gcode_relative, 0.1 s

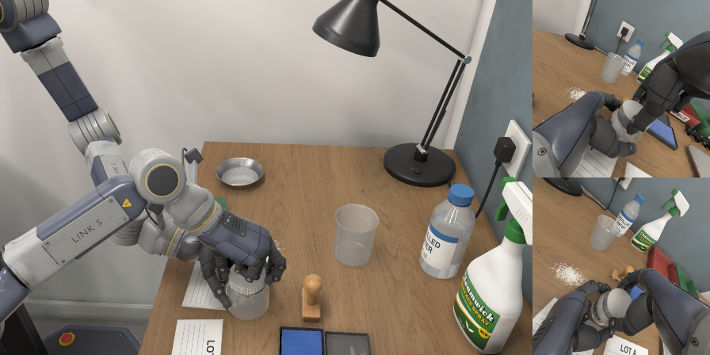R 552 -147 78, 1 0 -100, 100 1 1, 53, tips 14 13 124, 24 80 125, 7 82 125, -10 41 57, -21 41 52. L 548 -143 35, 58 -69 -42, -77 -64 0, 64, tips 15 -7 125, 24 -86 126, 6 -85 125, -10 -43 56, -22 -41 51. Camera 613 -655 654, -5 80 -60, 100 6 0

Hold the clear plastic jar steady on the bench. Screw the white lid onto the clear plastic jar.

T1 G91 G1 X-0.5 Y0.6 Z-0.2 A0.5 B-0.2 C-0.6 S37.7
T1 M100 (thumb) 0.1 1.8 -1.0
T1 M100 (index) 0.2 -1.9 -0.8
T1 M100 (middle) -0.4 -1.8 -0.8
T2 G91 G1 X0.0 Y0.0 Z0.0 A0.0 B0.0 C0.0 S49.2
